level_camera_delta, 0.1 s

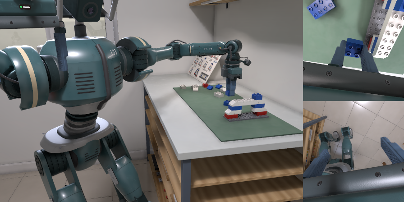R -225 72 434, 0 100 0, -70 0 -72, 110. L 361 315 1069, 0 100 0, 11 0 -99, 31. Base. Camera 1266, -1 31 95, 100 4 0

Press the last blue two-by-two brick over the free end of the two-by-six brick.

R500500500 L506491455500494500469 B500500500
